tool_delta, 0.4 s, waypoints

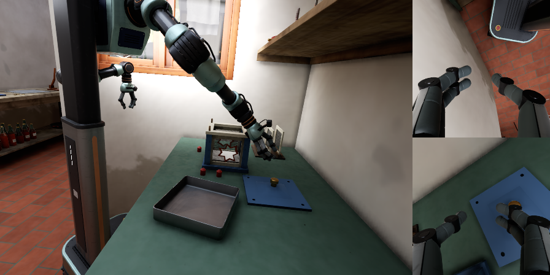R 296 293 837, 68 73 -12, -45 28 -85, 46, tips 0 -32 145, 12 31 146, -12 31 147. L -485 233 1370, 0 100 3, -55 2 -84, 32, tips 0 25 145, 12 -24 147, -12 -24 147. Base. Camera 437, 2 28 96, 100 -7 0

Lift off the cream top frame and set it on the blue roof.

R497418451475479540499t500500501i500499501m500500501 L500500500500500500501t500500500i500500500m500500500 B500500500
